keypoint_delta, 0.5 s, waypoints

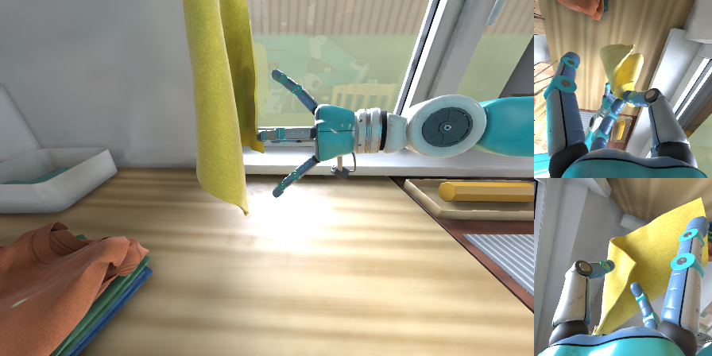R 7 101 307, -92 18 35, -39 -34 -85, 36, tips 0 -25 123, 93 0 112, 0 25 123, -96 0 108. L -57 -99 294, -1 100 0, -81 -1 59, 1, tips 0 8 120, 75 0 122, 0 -6 119, -75 0 121. Base. Head 0 30. Camera 275, 0 50 87, 100 0 0

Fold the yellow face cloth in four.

R475504509498499497501502505t500501500i504500496m500500500r500500500 L500501500504499497496499502t500489493i501500501m500516489r500500500 B500500500 E500500
